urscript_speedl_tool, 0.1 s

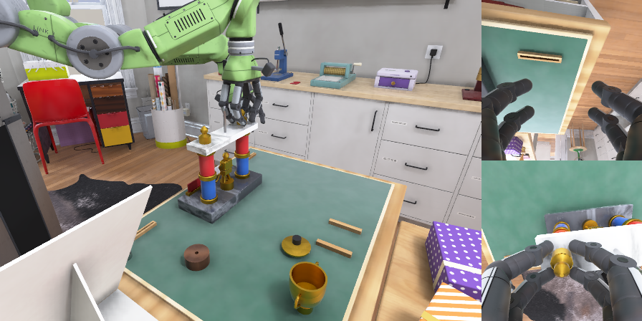R 1 219 681, 1 100 -1, -64 0 -76, 16, tips 18 -16 147, 18 16 147, -18 16 147, -18 -16 147. L 35 311 887, 38 90 -20, 46 0 89, 68, tips 18 42 146, 18 -42 146, -18 -42 147, -18 42 146. Base. Camera 424, 0 45 90, 100 1 0

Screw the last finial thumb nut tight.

speedl(in_tool([-0.004, 0.003, 0.004, 0.00, -0.01, -0.06]), a=5) # right
rq_move(222) # right
set_thumb([0.000, 0.000, 0.000]) # right
set_index([0.000, 0.000, 0.000]) # right
set_middle([0.000, 0.000, 0.000]) # right
set_ring([0.000, 0.000, 0.000]) # right
speedl(in_tool([0.000, 0.000, 0.000, 0.00, 0.00, 0.00]), a=5) # left
rq_move(118) # left
set_thumb([0.000, 0.000, 0.000]) # left
set_index([0.000, 0.000, 0.000]) # left
set_middle([0.000, 0.000, 0.000]) # left
set_ring([0.000, 0.000, 0.000]) # left
set_base([0.000, 0.000, 0.00])
